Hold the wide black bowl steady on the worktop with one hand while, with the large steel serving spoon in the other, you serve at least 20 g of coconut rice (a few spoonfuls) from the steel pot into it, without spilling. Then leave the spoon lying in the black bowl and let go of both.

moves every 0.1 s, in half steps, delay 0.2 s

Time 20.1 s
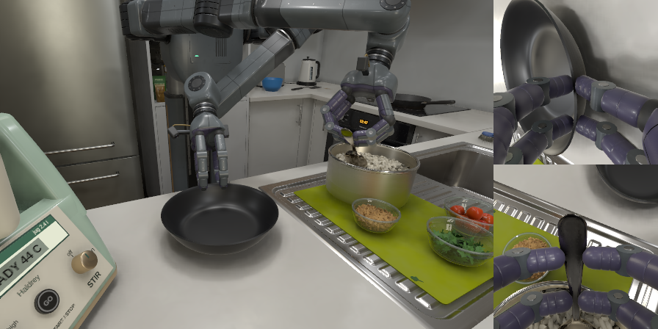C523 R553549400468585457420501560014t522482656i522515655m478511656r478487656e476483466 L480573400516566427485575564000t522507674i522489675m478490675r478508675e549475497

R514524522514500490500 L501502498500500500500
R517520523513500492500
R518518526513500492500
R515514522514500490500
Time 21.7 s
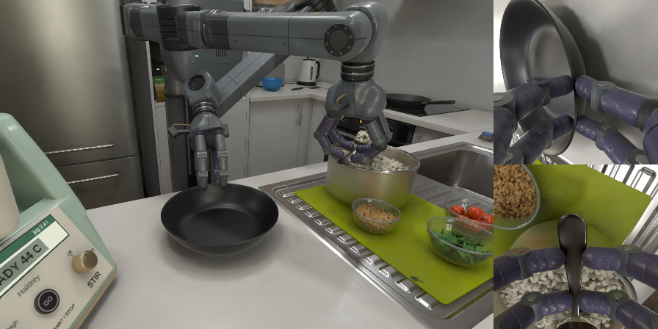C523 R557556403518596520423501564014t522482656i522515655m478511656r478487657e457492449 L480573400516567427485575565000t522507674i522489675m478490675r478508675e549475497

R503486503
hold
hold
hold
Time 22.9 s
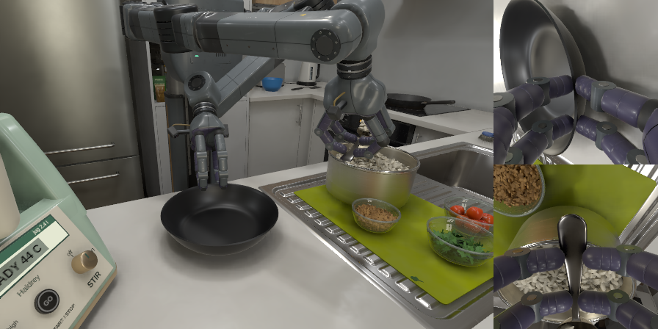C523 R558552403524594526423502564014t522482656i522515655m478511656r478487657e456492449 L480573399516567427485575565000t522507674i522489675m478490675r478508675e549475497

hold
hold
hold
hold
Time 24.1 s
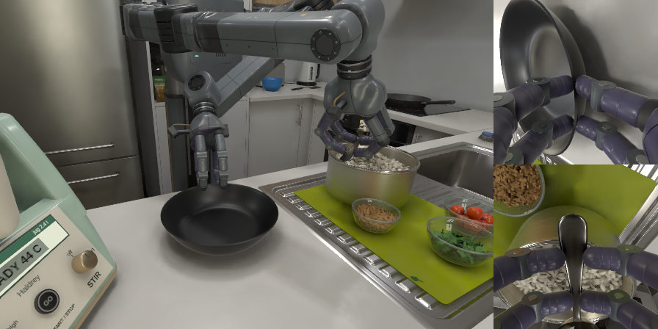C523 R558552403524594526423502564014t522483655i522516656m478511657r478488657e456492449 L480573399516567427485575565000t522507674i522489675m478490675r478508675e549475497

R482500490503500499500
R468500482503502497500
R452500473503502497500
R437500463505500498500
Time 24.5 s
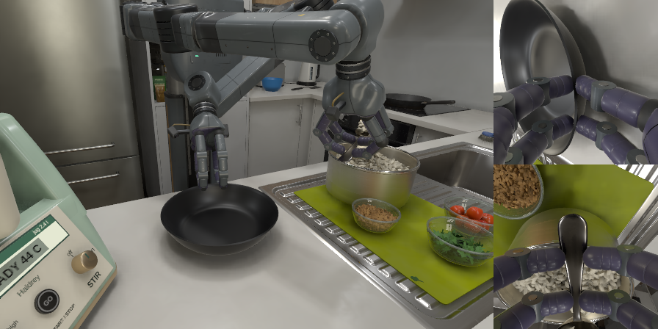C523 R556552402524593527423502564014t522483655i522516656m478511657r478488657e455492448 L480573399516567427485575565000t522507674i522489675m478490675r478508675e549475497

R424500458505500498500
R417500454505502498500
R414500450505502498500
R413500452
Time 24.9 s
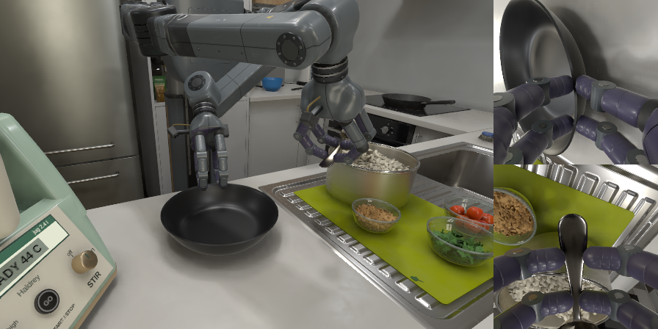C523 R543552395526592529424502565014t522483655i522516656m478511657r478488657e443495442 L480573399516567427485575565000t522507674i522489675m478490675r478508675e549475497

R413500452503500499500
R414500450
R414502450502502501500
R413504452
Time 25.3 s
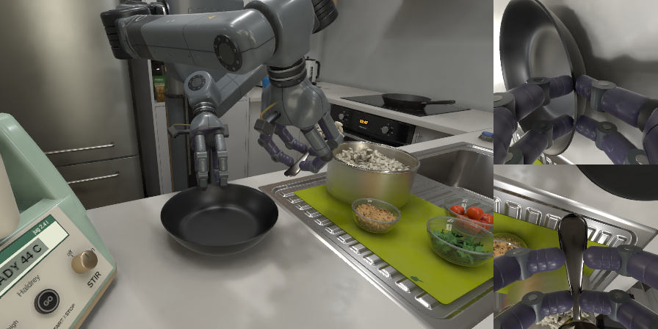C523 R522552383528591530425501566014t522483655i522516656m478511657r478488657e426496437 L480573399516567427485575565000t522507674i522489675m478490675r478508675e549475497

R413506452499502502500
R414510450499502504500
R416514451498502506500
R415516453496500505500
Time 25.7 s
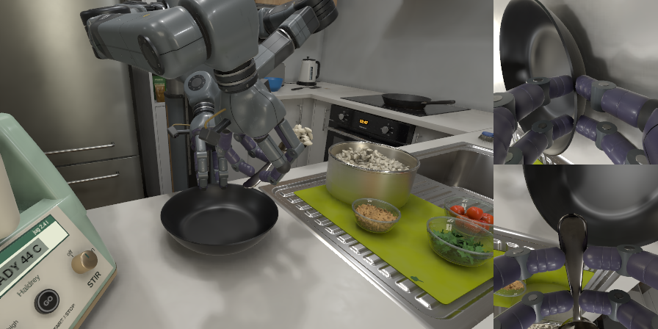C523 R505553373528591530426501567014t522483655i522516656m478511657r478488657e419496436 L480573399516567427485574565000t522507674i522489675m478490675r478508675e549475497

R415516453494500504500
R417516454494502506500
R419516452490502509500
R432512457484500516500t500502500i500495497m500495497
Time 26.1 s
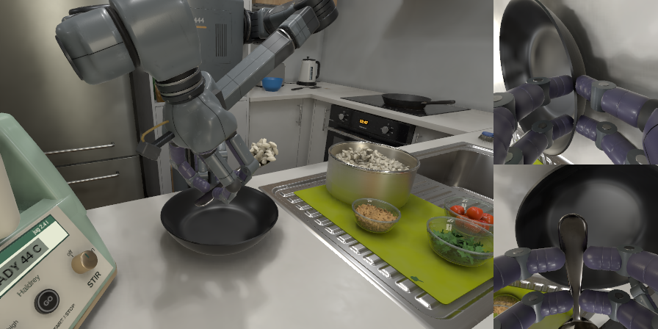C523 R486557362525593527426500567014t522483655i522516656m478511657r478488656e414495435 L480573399516567427485574565000t522507674i522489675m478490675r478508675e549475497

R448506462480500520500
R467496473475500523500
R483488483472500524500
R491480490472500526500
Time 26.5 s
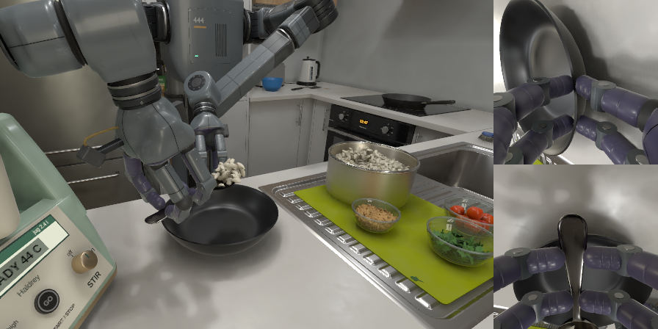C523 R469560351513598515427500568014t522482656i522516655m478511656r478488657e408492434 L480573399516567427485574565000t522507674i522489675m478490675r478508675e549475497

R496480494474500527500
R501478498474500525500
R504478501474500525500
R505480504474500525500
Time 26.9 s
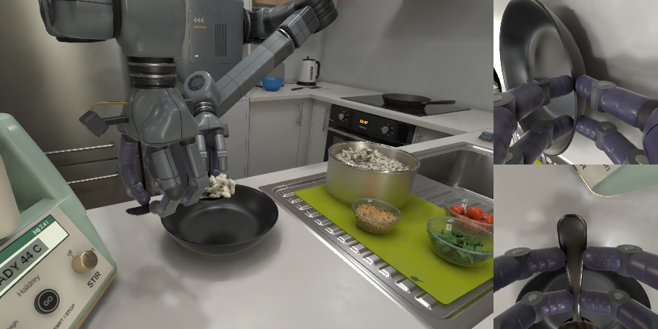C523 R467556349494600493427500568014t522482656i522516655m478511656r478488657e402487434 L480573399516567427485575565000t522507674i522489675m478490675r478508675e549475497

R506480506474500525500
R509480510474500525500
R511478510472500524500
R514478514472500524500
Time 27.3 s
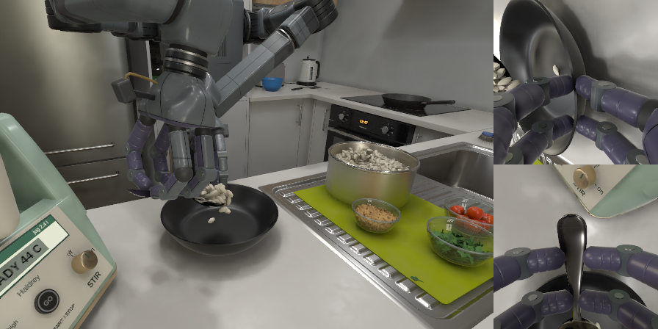C523 R467551349476593473426500568014t522482656i522516655m478511656r478488657e402482434 L480573399516567427485575565000t522507674i522489675m478490675r478508675e549475497

R517480519474500525500
R519482519474500527500
R519484519474500527500
R522484521474500525500
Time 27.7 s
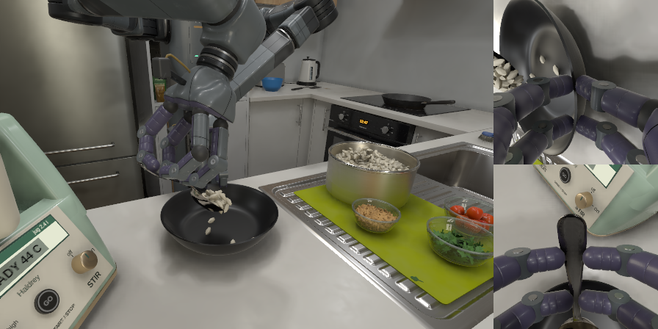C523 R469547351460580455426501567014t522482656i522516655m478511656r478488657e406478435 L480573399517567427485575565000t522507674i522489675m478490675r478508675e549475497

R522488523474502525500
R521490524474502525500
R523490525474500527500
R523492525474500527500
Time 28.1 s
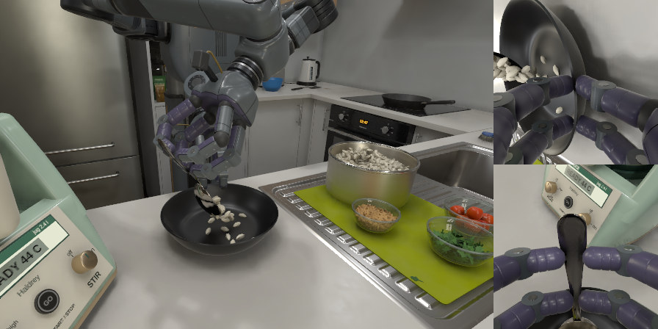C523 R473543355448562442426501567014t522482656i522515655m478511656r478488657e413476435 L480573399516567427485575565000t522507674i522489675m478490675r478508675e549475497

R525496526474500525500e564490512
R525498526474500525500e573490515
R524498528472500526500e568500518
R524502528472500524500
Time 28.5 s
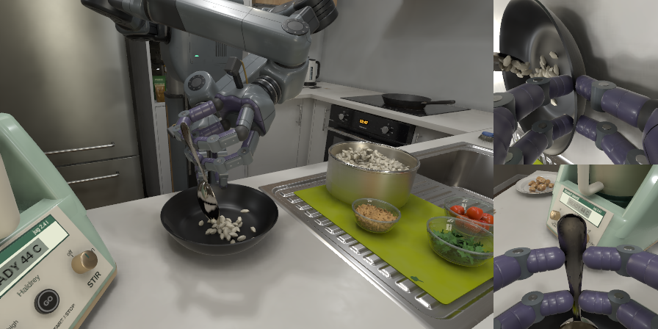C523 R478540361437535430426501567014t522482656i522515655m478511656r478488657e429474438 L480573399516567427485574565000t522507674i522489675m478490675r478508675e549475497

R523504525475502523500
R518504521481502519500
R514502514486500514500e541508517
R506502506493500508500
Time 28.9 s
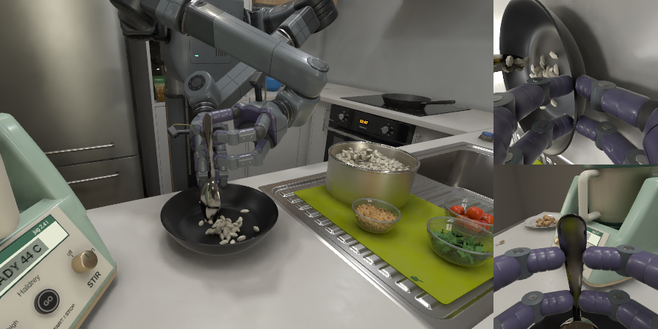C523 R483540366433509426426501567014t522482656i522515655m478511656r478488657e442478441 L480573399516567427485574565000t522507674i522489675m478490675r478508675e549475497

Rt500503498i500496499m500496498r500506495
R500500500
hold
hold
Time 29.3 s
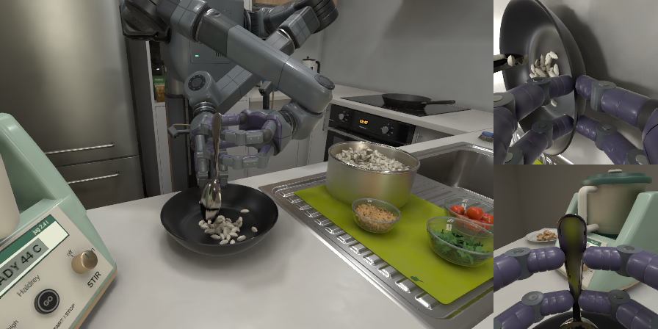C523 R484540368433502426426500567014t522483656i522516656m478511656r478488656e445478443 L480573399516567427485574565000t522507674i522489675m478490675r478508675e549475497

hold
hold
hold
hold
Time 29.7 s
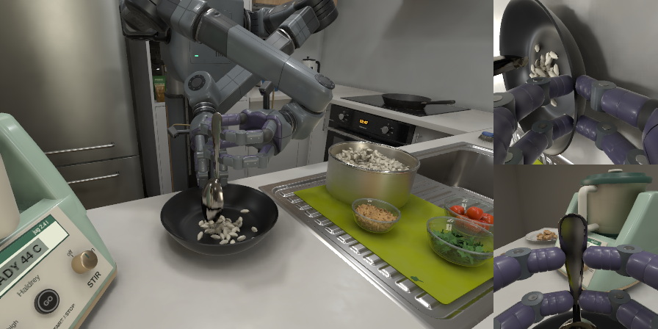C523 R485540368433503426426500567014t522483655i522516656m478511656r478488656e445478443 L480573399516567427485574565000t522507674i522489675m478490675r478508675e549475497

hold
hold
hold
Ri500495497
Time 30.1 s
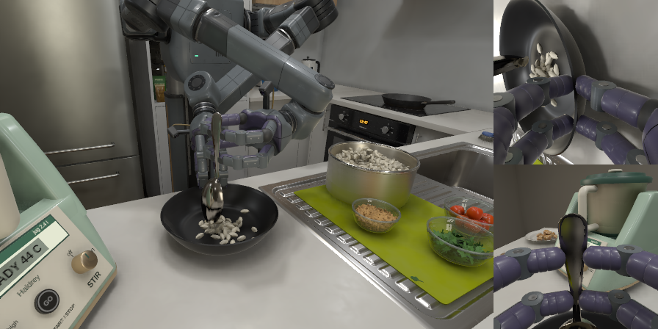C523 R485540368433503426426500567014t522483655i522516656m478511656r478488656e445478443 L480573399516567427485574565000t522507674i522489675m478490675r478508675e549475497

hold
hold
hold
hold
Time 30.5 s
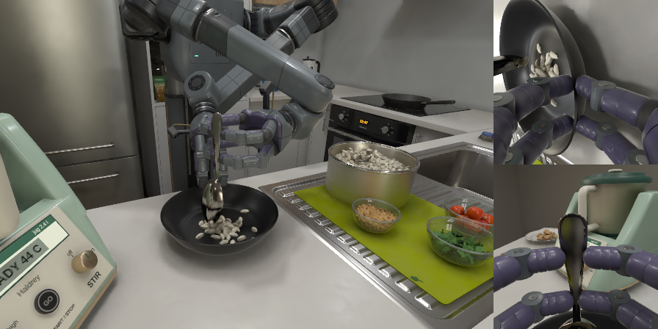C523 R485540368433503426426500567014t522483655i522516656m478511656r478488656e445478443 L480573399516567427485574565000t522507674i522489675m478490675r478508675e549475497

hold
hold
hold
hold
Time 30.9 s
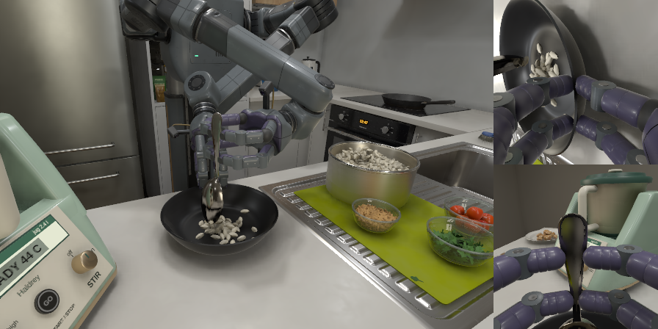C523 R485540368433503426426500567014t522483655i522516656m478511656r478488656e445478443 L480573399516567427485574565000t522507674i522489675m478490675r478508675e549475497

hold
hold
hold
hold
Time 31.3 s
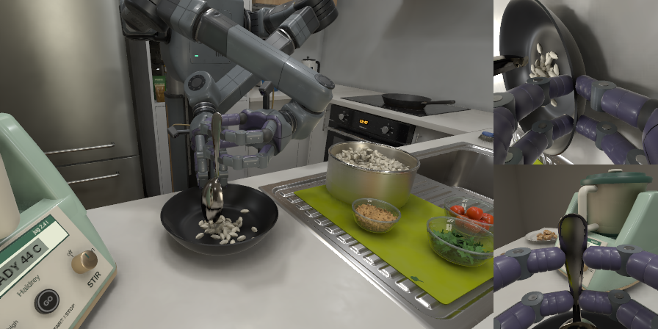C523 R485540368433503426426500567014t522483655i522516656m478511656r478488656e445478443 L480573399516567427485574565000t522507674i522489675m478490675r478508675e549475497

hold
hold
hold
R496496499504500495500
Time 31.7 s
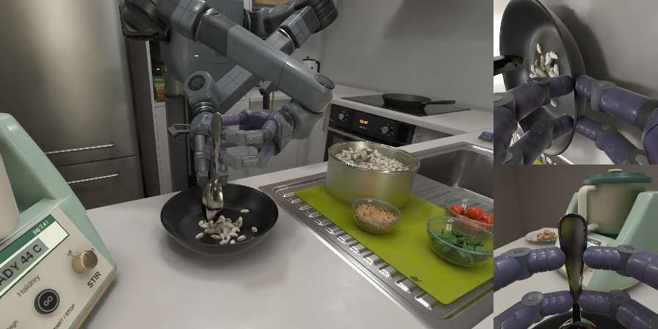C523 R485540368433503426426500567014t522483655i522516656m478511656r478488656e445478443 L480573399516567427485574565000t522507674i522489675m478490675r478508675e549475497

R491492495510500491500
R485488488515500486500
R480486484522500480500
R479484482525500477500
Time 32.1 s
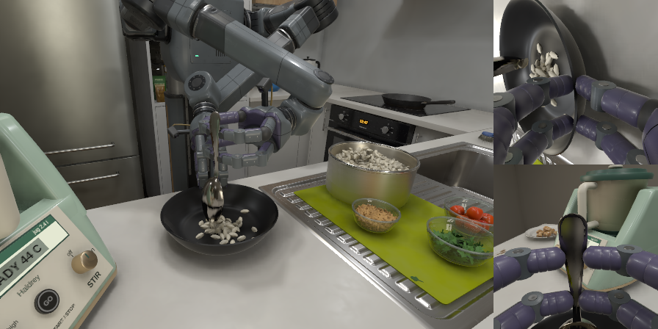C523 R483539367433509426426500567014t522483655i522516656m478511656r478488656e440475441 L480573399516567427485574565000t522507674i522489675m478490675r478508675e549475497

R479482482526500475500
R481486483526500475500t500502499i500494496r500506496
R485486482526500475500
R487488483526500475500
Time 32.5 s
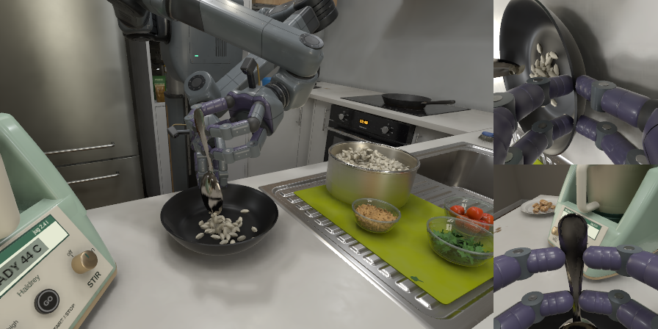C523 R479537363437534430426501567014t522483655i522516656m478511656r478488656e427469438 L480573399516567427485575565000t522507674i522489675m478490675r478508675e549475497

R489488483526500475500
R493490485528500476500
R500490487528500476500
R518488496526498475500
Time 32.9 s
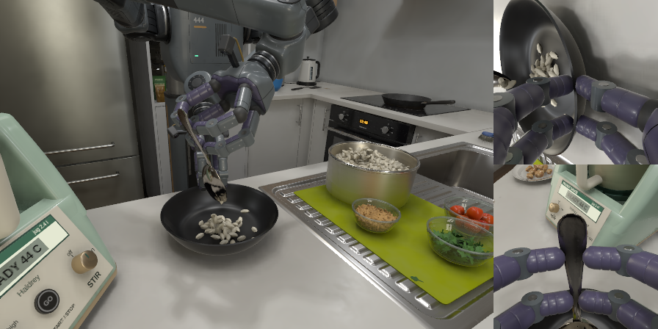C523 R477535360444555438426501567014t522482655i522516656m478511656r478488656e419468437 L480573399516567427485574565000t522507674i522489675m478490675r478508675e549475497

R541486504524496475500
R567486515521494476500
R586488522521492478500
R592490526518492479500
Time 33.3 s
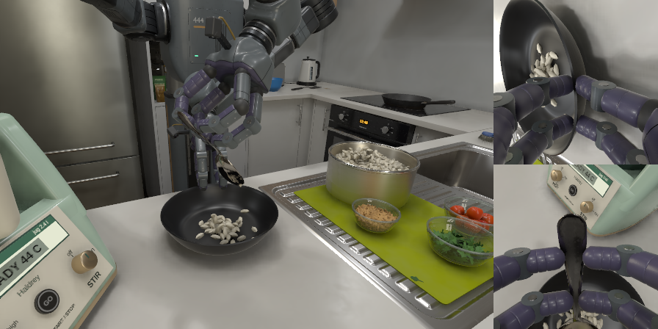C523 R483533360459578452425501566014t522482655i522516655m478511656r478488656e416469436 L480573399516567427485574565000t522507674i522489675m478490675r478508675e549475497

R594492529513492481500
R593492531507492486500
R595494532503492491500
R594500533500494494500
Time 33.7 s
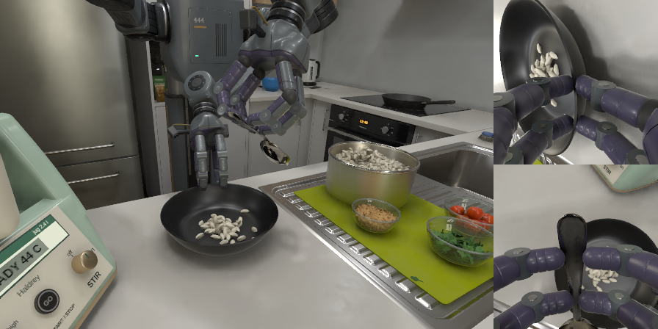C523 R504531367474588460422505562014t522482655i522515655m478511656r478488656e427470438 L480573399516567427485574565000t522507674i522489675m478490675r478508675e549475497

R595504538498494495500
R593506537497492497500
R593506537494492498500
R593510537492494499500 Li500537477r500469483
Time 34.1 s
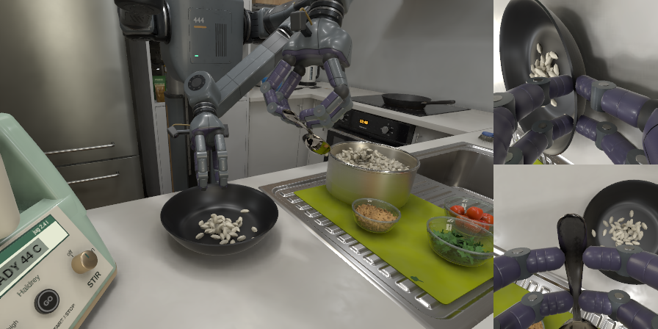C523 R525532374479589460419508558014t522482655i522515655m478511656r478488656e443472443 L480573399516567427485574565000t522507674i522489675m478490675r478508675e549475497

R593514537491494501500
R590516538489494502500
R583514536488494504500
R562510528488494504500
